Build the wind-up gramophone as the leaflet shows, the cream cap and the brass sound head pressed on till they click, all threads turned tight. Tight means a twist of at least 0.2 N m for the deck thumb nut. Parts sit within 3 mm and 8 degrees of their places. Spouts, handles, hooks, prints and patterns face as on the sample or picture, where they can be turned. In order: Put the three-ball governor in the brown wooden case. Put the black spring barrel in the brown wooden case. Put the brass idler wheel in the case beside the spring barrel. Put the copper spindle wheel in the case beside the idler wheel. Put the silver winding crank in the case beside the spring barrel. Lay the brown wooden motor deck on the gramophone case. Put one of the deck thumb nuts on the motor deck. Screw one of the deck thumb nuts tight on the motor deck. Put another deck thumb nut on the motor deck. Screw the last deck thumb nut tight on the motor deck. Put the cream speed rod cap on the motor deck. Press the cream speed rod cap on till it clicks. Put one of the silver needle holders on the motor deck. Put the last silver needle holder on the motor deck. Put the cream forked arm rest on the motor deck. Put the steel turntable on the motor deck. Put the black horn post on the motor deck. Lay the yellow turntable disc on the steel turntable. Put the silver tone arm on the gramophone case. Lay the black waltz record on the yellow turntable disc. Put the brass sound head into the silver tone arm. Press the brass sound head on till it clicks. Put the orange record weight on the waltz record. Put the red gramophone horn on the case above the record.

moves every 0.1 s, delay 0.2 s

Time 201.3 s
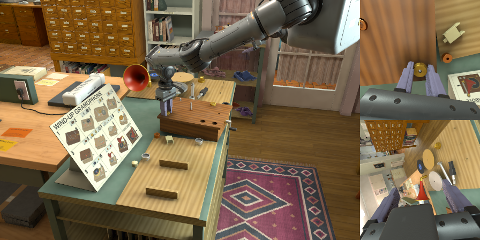C529 R583615670437547561539588473094e708594639 L485676582500600500430500429028e515584519

L501503501500554500500
L501503501501554501500
L501503501501554501500
L501502501500554500500
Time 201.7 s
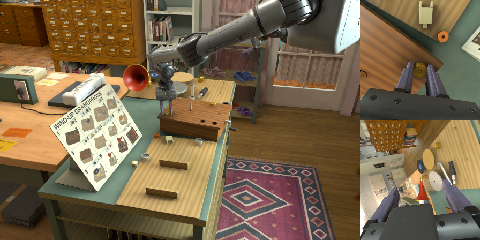C529 R583615670437547561539588473094e708594639 L485676582501600499400501503028e513580520

L501502501500554500500
L500502502501554501500
L500502502501554501500
L500501502501554501500
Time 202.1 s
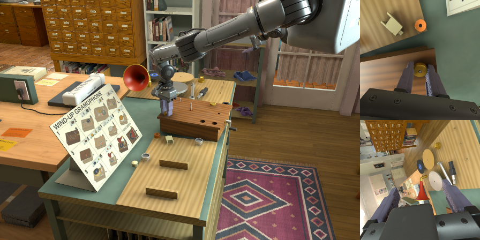C529 R583615669437547561539588473094e708594639 L486676581501600499434501575028e512577521

L500501502501554500500
L500502502501554500500e496487505
L500501502501554500500
L501501503501554501500
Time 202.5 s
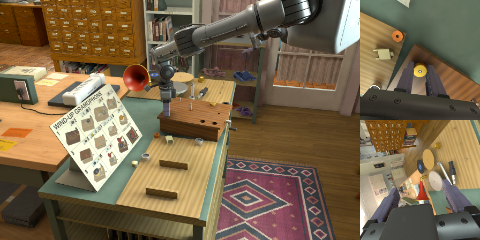C529 R584615669437547561539588473094e708594639 L486676581500600499509501600028e510573522

L501501503501555501500
L501501502500556500500
L501501502500555499505
L501502501500556499500
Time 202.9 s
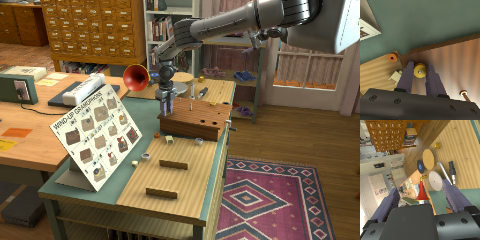C529 R583615669437547561539588473094e708594639 L485676581499600500578501563028e509567524

L501501501501556500505
L501501500500555500505
L500501499500555500500
L500501500500554500500
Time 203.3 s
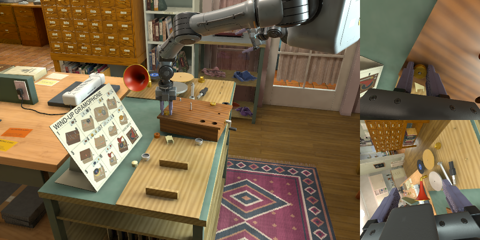C529 R584615670437547561539588473094e708594639 L486676582500600500599500486029e508562527

L499500500500547500500
L499500500500538501500
L498500500500522501500
L499500500500508501500
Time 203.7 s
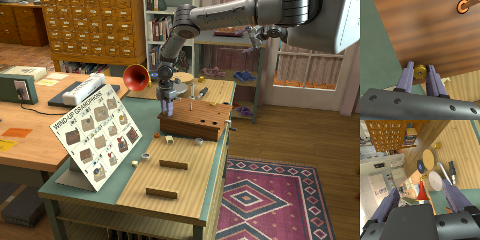C529 R584615670437547561539588473094e708594639 L486677582501600500562499421029e509558530

L499500501
hold
L499500501501502500492
hold
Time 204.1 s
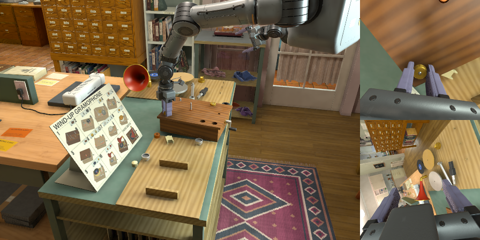C529 R584615670437547561539588473094e708594639 L486677582500600499546499411027e509556531

hold
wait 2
L499500501500507501500
L499500501500512501500
L499500501500515500500
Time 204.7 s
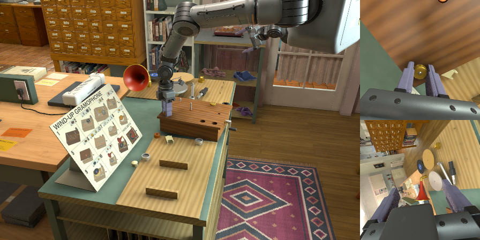C529 R584615670437547561539588473094e708594639 L486676582500600500545500411027e509556531

L499500501501516500500
hold
L499500501500506501500
hold
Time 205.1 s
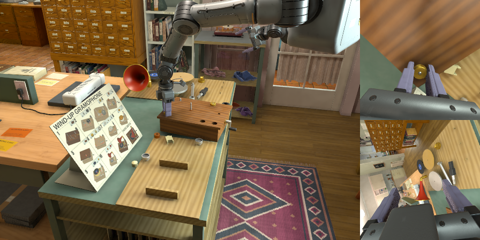C529 R584615669437547561539588473094e708594639 L486676582501600500530500405028e509555532

hold
L499500501501502500511
hold
hold
hold
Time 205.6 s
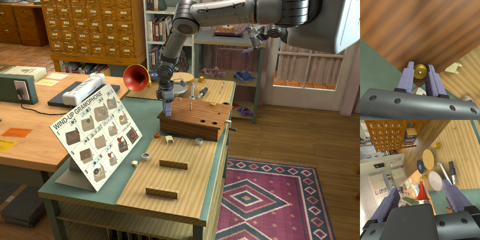C529 R584615670437547561539588473094e708594639 L486677582500600500527500404028e509555532

L500501499500501500500
hold
L500499500500497500500
L500496501500489500500
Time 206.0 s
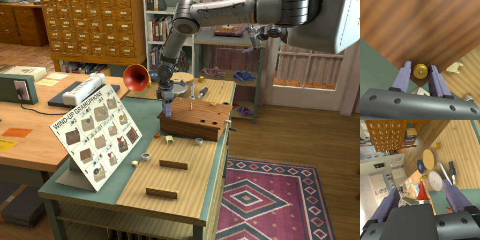C529 R584615670437547561539588473094e708594639 L486677582500600500526500403039e509555532

L500493500500478500500
L500490500500466500500
L500488498500459500500
L499487496500456500500
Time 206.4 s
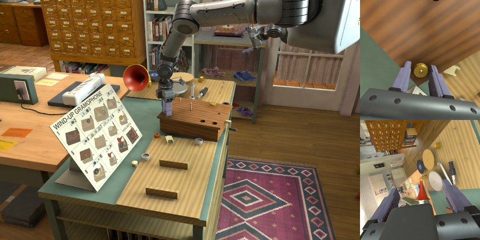C529 R584615670437547561539588473094e708594639 L486675582500600500542500409039e508555531

L495489489500458500500
L490492478500463500500
L486498469500467500503
L484505464500469500500
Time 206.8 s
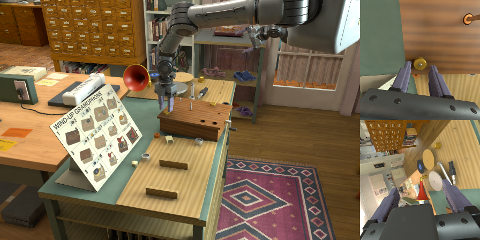C529 R584615670437547561539588473094e708594639 L485670580500600500588500452039e506555524

L483510461500471500500
L483511460500472500500
L483511461500472500500
L483511461500472500500
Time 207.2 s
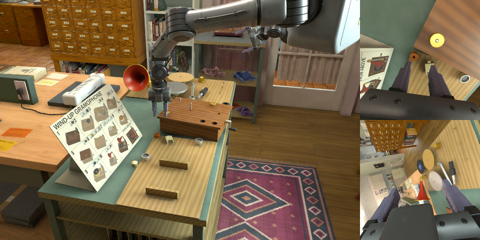C529 R584615670437547561539588473094e708594639 L478671564500600500600500498040e502557510

L482511461500472500500
L482511460500472500500e500504478
L482511461500472500500
L483511461500472500500
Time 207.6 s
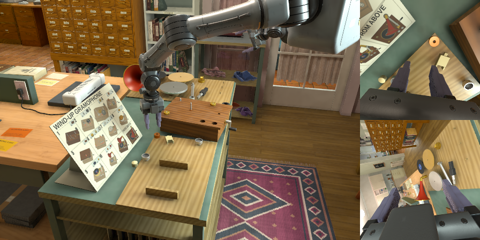C529 R584615670437547561539588473094e708594639 L470676547500600500591500540042e502560498

L483511461500471500500
L482511461500472500500
L482510462500472500500
L484510463500473500500
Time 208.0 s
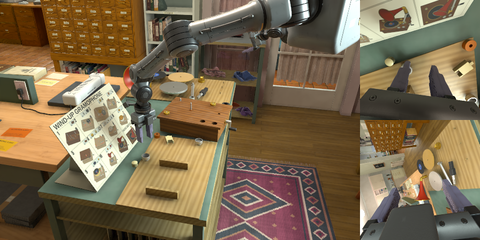C529 R584615670437547561539588473094e708594639 L463681530500600500566500576042e503563489

L486508468500478501500
L490506478500484501500
L494503488500491500500
L498501496500497500500
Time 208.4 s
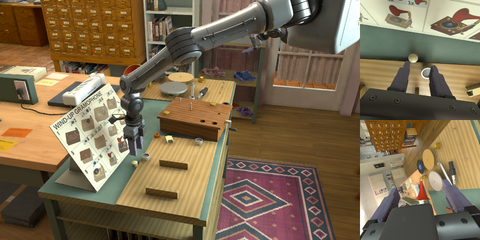C529 R584615670437547561539588473094e708594639 L456685514500600500532500595042e505567484

hold
hold
hold
L500505500
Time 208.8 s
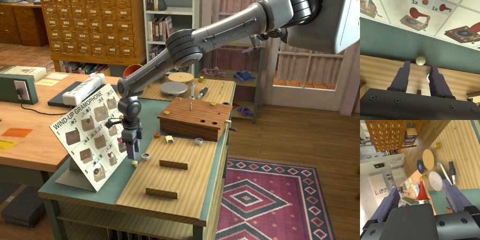C529 R584615670437547561539588473094e708594639 L454686511500600500523500597042e505568484

L500510501
L500516502
L499520502
L500519501
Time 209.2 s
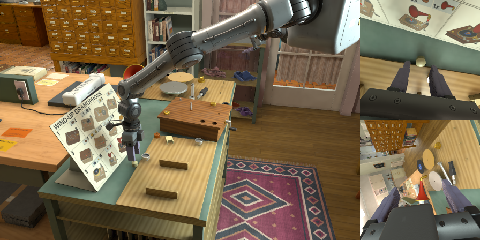C529 R584615670437547561539588473094e708594639 L454689511500600500524500597042e505570485

L500515500
L499510500
L500506500
L500503500
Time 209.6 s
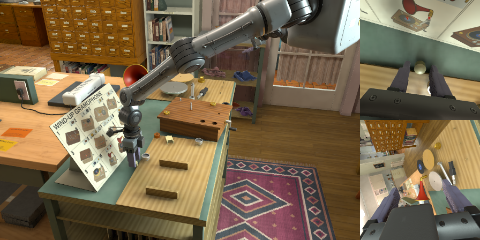C529 R584615670437547561539588473094e708594639 L454696511500600500524500597042e508576492

hold
hold
L500500500500500500460
L500500500500500500460
L500500500500500500460
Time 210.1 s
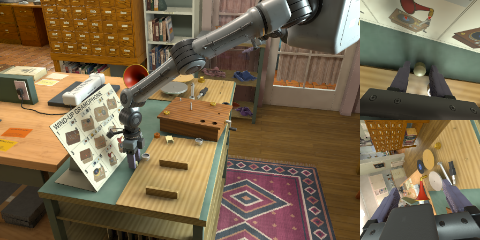C529 R584615670437547561539588473094e708594639 L454697511500600500524500597042e508578494

hold
L500500500500500500473
hold
hold
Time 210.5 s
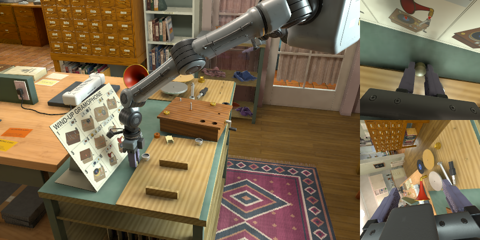C529 R584615670437547561539588473094e708594639 L454697511500600500524500597023e508578494

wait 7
L500495500
L501489501
L502480504500503500500
L505474511500507500500
L510473523500515499500
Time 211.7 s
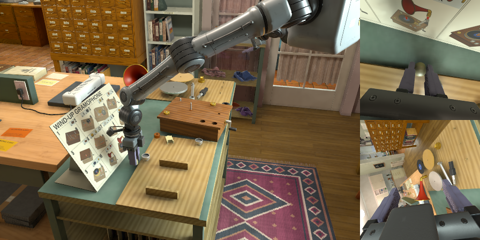C529 R584615670437547561539588473094e708594639 L454694511500600500524500597023e507576491

L515475534500522499500
L519479543500527500500
L521483546500529500500
L522485548500530499500
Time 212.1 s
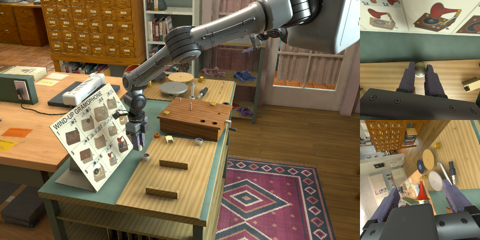C529 R584615670437547561539588473094e708594639 L459683523500600500549500587023e504566487

L522485549500531499500e496488526
L521485548500531500500e497487528
L521485548500531500500
L522485548500531500500
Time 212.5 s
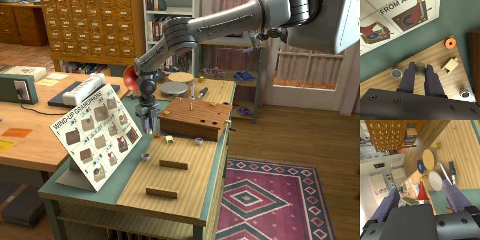C529 R584615670437547561539588473094e708594639 L469676544500600500583500556023e502561495

L522485548500530500500
L521485548500530500500
L521486548500531499500
L522490548500531499500
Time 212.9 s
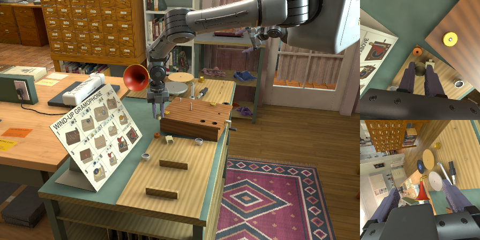C529 R584615670437547561539588473094e708594639 L478669566500600500599500512023e502557508

L522493548500530500500
L522495548500530501500
L521496548500531500500
L521497548500531500500
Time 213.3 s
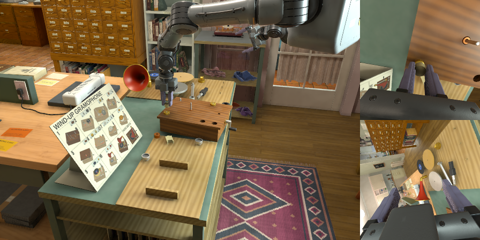C529 R584615670437547562539588473094e708594639 L488665587500600500594500466023e506554526

L521497548501531500500
L521497547501530500500
L519497543500527500500
L515498533500521500500
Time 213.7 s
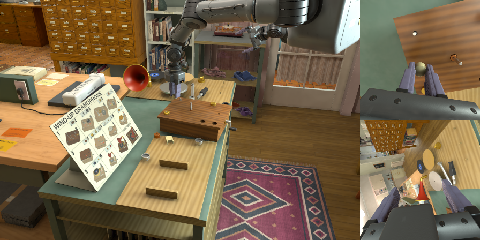C529 R584615670437547562539588473094e708594639 L497664608500600500568500426023e517554546

L510499521500514500500
L504500509
hold
L499500500500500501500
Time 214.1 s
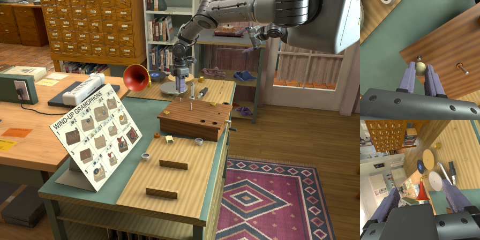C529 R584615670437547561539588473094e708594639 L502663621500600500545500411023e530557560

hold
hold
L500503500
L500507500
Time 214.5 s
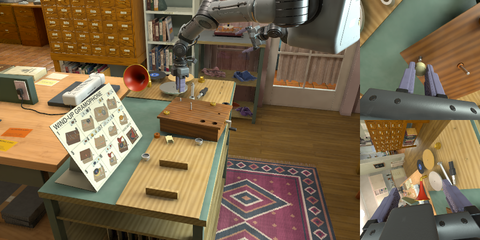C529 R584615670437547561539588473094e708594639 L502663621500600500545500411023e531557560

L500512499
L499516499
L499517499
L500514500
